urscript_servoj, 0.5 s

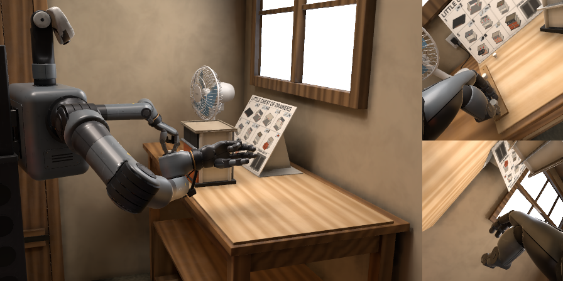R joints -1 73 -33 128 -52 -72 21, 518 -357 935, 52 -84 12, 83 53 15, 50, tips 17 14 124, 27 80 125, 6 80 125, -13 40 67. L joints 36 66 -34 90 69 -55 9, 664 368 788, 0 0 -100, -96 28 0, 11, tips 17 -31 124, 24 -58 125, 6 -59 125, -13 -40 64. Torso joints 513. Base. Camera -305 -1362 1262, 55 80 -21, 82 -57 1
servoj([-0.0190, 1.2741, -0.5789, 2.2378, -0.9037, -1.2602, 0.3709]) # right
rq_move(123) # right
set_thumb([0.017, 0.014, 0.124]) # right
set_index([0.027, 0.080, 0.125]) # right
set_middle([0.006, 0.080, 0.125]) # right
set_ring([-0.013, 0.040, 0.067]) # right
servoj([0.6258, 1.1573, -0.6005, 1.5702, 1.1957, -0.9537, 0.1491]) # left
rq_move(227) # left
set_thumb([0.017, -0.031, 0.124]) # left
set_index([0.024, -0.058, 0.125]) # left
set_middle([0.006, -0.059, 0.125]) # left
set_ring([-0.013, -0.040, 0.064]) # left
set_torso([0.513])
set_base([0.000, 0.000, 0.0000])

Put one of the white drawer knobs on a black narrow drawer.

servoj([-0.0192, 1.2744, -0.5787, 2.2365, -0.9038, -1.2592, 0.3723]) # right
rq_move(122) # right
servoj([0.3689, 1.3813, -0.5119, 1.9422, 0.9869, -0.9875, 0.5835]) # left
rq_move(255) # left
set_thumb([0.018, -0.044, 0.120]) # left
set_index([0.024, -0.051, 0.123]) # left
set_middle([0.006, -0.051, 0.122]) # left
set_ring([-0.013, -0.040, 0.059]) # left
set_base([0.000, 0.000, 0.0001])
